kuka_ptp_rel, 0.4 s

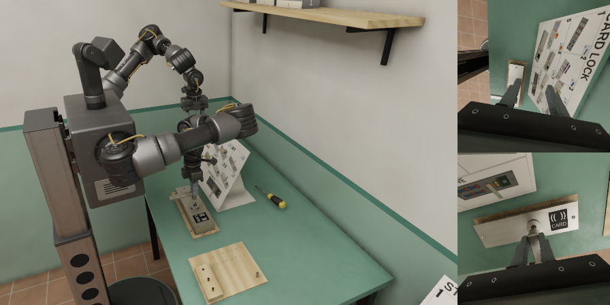R joints 100 4 -108 129 -70 -3 36, 348 -63 122, 0 0 -100, -7 -100 0, 21. L joints 129 21 -109 116 -70 31 88, 448 141 326, 0 0 -100, 99 -11 0, 50. Torso joints 746. Base. Camera -23 -1053 874, 41 77 -48, 88 -47 1

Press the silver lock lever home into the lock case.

R: PTP_REL {A1 -0.87, A2 -0.26, A3 -0.55, A4 -0.47, A5 0.04, A6 -0.92, A7 -0.28}
R: GRIP(0.0)
